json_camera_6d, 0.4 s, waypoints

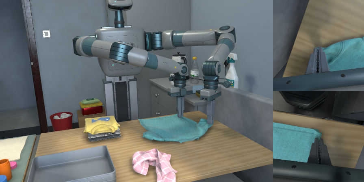R 244 135 1407, 5 97 23, 96 -11 26, 3. L 360 146 1233, 5 97 23, -67 20 -72, 3. Base. Camera 478, -5 -97 -23
{"right": {"position": [0.244, 0.135, 1.407], "rotation": [-0.281, -0.204, 0.938, 0.958, -0.113, 0.262], "gripper": 0.003}, "left": {"position": [0.360, 0.146, 1.233], "rotation": [0.742, 0.114, -0.660, -0.668, 0.204, -0.716], "gripper": 0.003}, "base": [0.000, 0.000, 0.000]}

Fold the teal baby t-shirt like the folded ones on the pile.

{"right": {"position": [0.243, 0.135, 1.407], "rotation": [-0.281, -0.206, 0.937, 0.957, -0.129, 0.258], "gripper": 0.000}, "left": {"position": [0.360, 0.142, 1.231], "rotation": [0.716, 0.119, -0.688, -0.696, 0.208, -0.688], "gripper": 0.005}, "base": [0.000, 0.000, 0.000]}
